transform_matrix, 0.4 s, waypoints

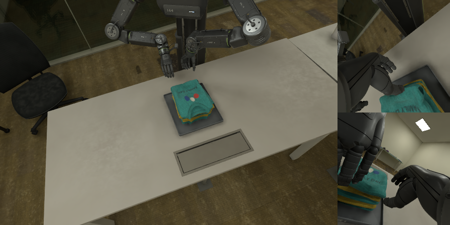R 339 -16 170, 39 29 -87, 82 31 48, 44, tips 12 12 104, 18 68 105, 4 68 105, -10 68 102, -23 71 92. L 272 83 171, 37 21 -90, 61 68 41, 44, tips 13 -11 104, 18 -68 105, 3 -68 106, -10 -68 102, -23 -71 92. Base. Camera 1099 268 997, -50 -23 -83, -28 96 -10
right matrix: -0.409 0.823 0.394 0.339 0.905 0.309 0.293 -0.016 0.119 0.477 -0.871 0.170; gripper: 0.044; thumb: 0.012 0.012 0.104; index: 0.018 0.068 0.105; middle: 0.004 0.068 0.105; ring: -0.010 0.068 0.102; little: -0.023 0.071 0.092
left matrix: -0.697 0.614 0.370 0.272 0.707 0.675 0.211 0.083 -0.120 0.409 -0.905 0.171; gripper: 0.044; thumb: 0.013 -0.011 0.104; index: 0.018 -0.068 0.105; middle: 0.003 -0.068 0.106; ring: -0.010 -0.068 0.102; little: -0.023 -0.071 0.092
base: 0.000 0.000 0.000

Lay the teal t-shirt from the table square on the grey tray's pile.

right matrix: -0.383 0.841 0.383 0.349 0.917 0.296 0.268 -0.039 0.112 0.454 -0.884 0.176; gripper: 0.081; thumb: 0.012 -0.010 0.103; index: 0.018 0.089 0.104; middle: 0.004 0.089 0.105; ring: -0.010 0.090 0.102; little: -0.023 0.088 0.086
left matrix: -0.748 0.571 0.338 0.268 0.653 0.725 0.220 0.117 -0.119 0.385 -0.915 0.175; gripper: 0.081; thumb: 0.013 0.011 0.104; index: 0.018 -0.087 0.105; middle: 0.003 -0.090 0.106; ring: -0.010 -0.088 0.102; little: -0.023 -0.088 0.086
